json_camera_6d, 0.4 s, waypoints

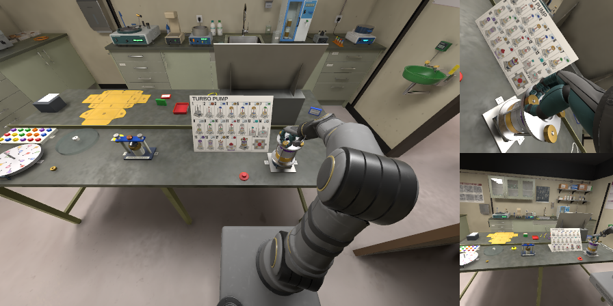R 246 -45 681, -2 61 79, -35 -75 56, 19, tips 13 22 104, 20 52 105, 5 56 105. Base. Head 0 50. Camera 688, 0 -64 -77
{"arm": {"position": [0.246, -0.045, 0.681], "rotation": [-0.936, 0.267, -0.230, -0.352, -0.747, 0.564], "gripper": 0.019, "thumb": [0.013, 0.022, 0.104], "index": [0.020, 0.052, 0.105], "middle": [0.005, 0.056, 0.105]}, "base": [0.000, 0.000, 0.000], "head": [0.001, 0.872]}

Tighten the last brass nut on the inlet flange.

{"arm": {"position": [0.248, -0.045, 0.680], "rotation": [-0.938, 0.263, -0.225, -0.346, -0.748, 0.566], "gripper": 0.026, "thumb": [0.012, 0.019, 0.104], "index": [0.020, 0.056, 0.105], "middle": [0.005, 0.060, 0.105]}, "base": [0.000, 0.000, 0.000], "head": [0.012, 0.872]}
